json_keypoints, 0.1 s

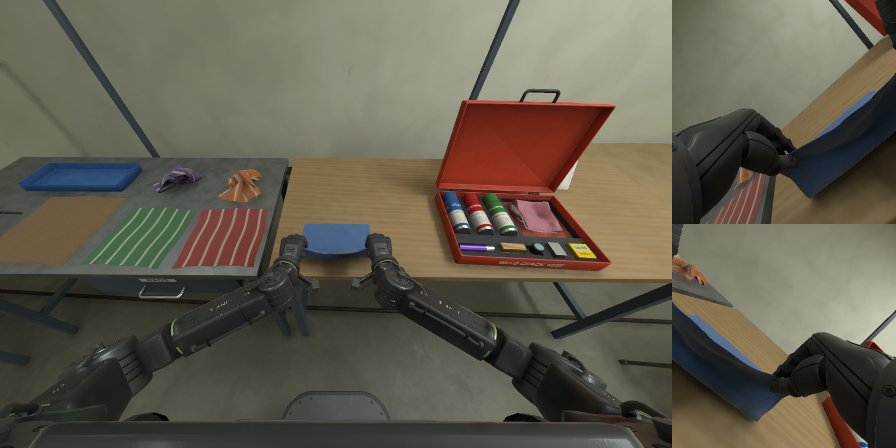R 522 -98 86, 55 4 -83, 83 6 56, 0, tips 13 29 106, 18 41 105, 2 42 107, -11 38 103, -23 40 92. L 518 99 86, 56 -5 -83, -83 8 -56, 0, tips 14 -30 105, 20 -41 105, 4 -41 106, -10 -38 102, -24 -40 92. Base. Head 0 49. Camera 131 0 635, 66 0 -75, 0 -100 0
{"right": {"points": [455.1, -102.8, 185.6, 513.4, -98.2, 80.4, 529.9, -96.9, 91.5], "thumb": [12.7, 29.3, 106.3], "index": [17.8, 40.8, 105.1], "middle": [2.2, 41.7, 107.4], "ring": [-10.9, 37.9, 102.6], "little": [-22.7, 40.3, 92.0]}, "left": {"points": [451.5, 104.9, 185.4, 510.0, 99.4, 80.3, 526.6, 97.9, 91.5], "thumb": [13.6, -29.7, 105.5], "index": [19.7, -41.4, 105.2], "middle": [3.5, -40.8, 106.4], "ring": [-10.3, -38.2, 102.2], "little": [-23.6, -40.1, 92.0]}, "base": [0.0, 0.0, 0.000], "head": [0.002, 0.851]}

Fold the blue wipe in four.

{"right": {"points": [494.0, -102.3, 206.7, 535.9, -98.2, 93.9, 554.0, -96.7, 102.4], "thumb": [13.7, 48.3, 100.4], "index": [16.8, 33.1, 102.1], "middle": [3.6, 34.4, 103.8], "ring": [-10.9, 37.8, 102.5]}, "left": {"points": [491.2, 102.4, 206.9, 532.5, 98.8, 93.8, 550.5, 97.1, 102.2], "thumb": [13.7, -45.5, 100.0], "index": [17.2, -32.8, 101.4], "middle": [4.0, -34.9, 103.3], "ring": [-10.2, -37.6, 102.1], "little": [-23.5, -40.0, 92.0]}, "base": [-0.1, 0.0, 0.000], "head": [0.004, 0.850]}
